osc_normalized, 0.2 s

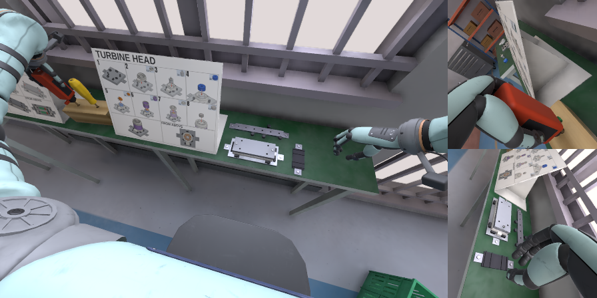R 400 -217 942, 0 0 -100, 50 86 0, 14, tips 13 27 105, 20 53 105, 6 53 105. L 461 718 954, 0 2 -100, 11 -99 -2, 43, tips 13 -11 105, 18 -68 106, 4 -65 105. Base. Head 14 52. Camera 144 19 1322, 46 15 -87, 24 -97 -4

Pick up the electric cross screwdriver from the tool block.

[0.000, 0.000, 0.000, 0.000, 0.000, 0.000, 0.66, 0.000, 0.000, 0.000, 0.000, 0.000, 0.000, 0.000, 0.000, 0.000, 0.000, 0.000, 0.000, 0.000, 0.000, 0.000, 0.11, 0.000, -0.014, 0.000, 0.000, 0.021, 0.000, 0.000, 0.010, 0.000, 0.000, 0.000, 0.000, 0.000, 0.000]
